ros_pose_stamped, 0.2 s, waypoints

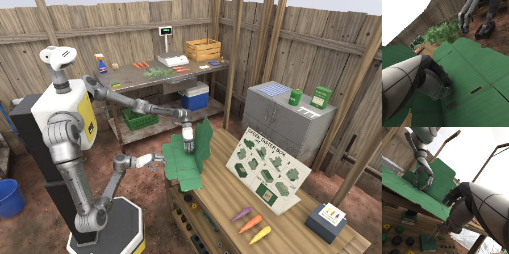R 457 -91 906, 68 -2 -73, 73 -3 68, 58, tips 13 14 134, 25 88 135, 6 88 135, -12 88 131. L 642 34 893, 0 -11 -99, 2 99 -11, 12, tips 16 -36 134, 24 -65 135, 7 -65 135, -12 -66 131. Base. Camera 443 -1024 1822, 17 80 -57, 98 -21 0
right_pose: {position: {x: 0.4574, y: -0.0907, z: 0.9057}, orientation: {x: 0.669, y: 0.647, z: 0.255, w: 0.260}}
right_gripper: {position: 0.0577}
right_thumb: {thumb_x: 0.0125, thumb_y: 0.0138, thumb_z: 0.1341}
right_index: {index_x: 0.0249, index_y: 0.0875, index_z: 0.1352}
right_middle: {middle_x: 0.0060, middle_y: 0.0879, middle_z: 0.1350}
right_ring: {ring_x: -0.0117, ring_y: 0.0884, ring_z: 0.1311}
left_pose: {position: {x: 0.6419, y: 0.0340, z: 0.8925}, orientation: {x: 0.012, y: 0.998, z: -0.054, w: 0.001}}
left_gripper: {position: 0.0123}
left_thumb: {thumb_x: 0.0162, thumb_y: -0.0365, thumb_z: 0.1341}
left_index: {index_x: 0.0244, index_y: -0.0646, index_z: 0.1354}
left_middle: {middle_x: 0.0068, middle_y: -0.0653, middle_z: 0.1353}
left_ring: {ring_x: -0.0115, ring_y: -0.0659, ring_z: 0.1314}
base: {forward: 0.0000, left: 0.0000, turn_left: 0.000}

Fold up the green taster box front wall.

right_pose: {position: {x: 0.4613, y: -0.0898, z: 0.9050}, orientation: {x: 0.670, y: 0.648, z: 0.254, w: 0.258}}
right_gripper: {position: 0.0581}
right_thumb: {thumb_x: 0.0124, thumb_y: 0.0133, thumb_z: 0.1343}
right_index: {index_x: 0.0246, index_y: 0.0874, index_z: 0.1353}
right_middle: {middle_x: 0.0060, middle_y: 0.0885, middle_z: 0.1352}
right_ring: {ring_x: -0.0117, ring_y: 0.0886, ring_z: 0.1311}
left_pose: {position: {x: 0.6415, y: 0.0333, z: 0.8800}, orientation: {x: 0.013, y: 0.998, z: -0.060, w: -0.001}}
left_gripper: {position: 0.0210}
left_thumb: {thumb_x: 0.0142, thumb_y: -0.0275, thumb_z: 0.1361}
left_index: {index_x: 0.0244, index_y: -0.0648, index_z: 0.1354}
left_middle: {middle_x: 0.0068, middle_y: -0.0645, middle_z: 0.1344}
left_ring: {ring_x: -0.0115, ring_y: -0.0658, ring_z: 0.1314}
base: {forward: 0.0007, left: 0.0003, turn_left: 0.000}
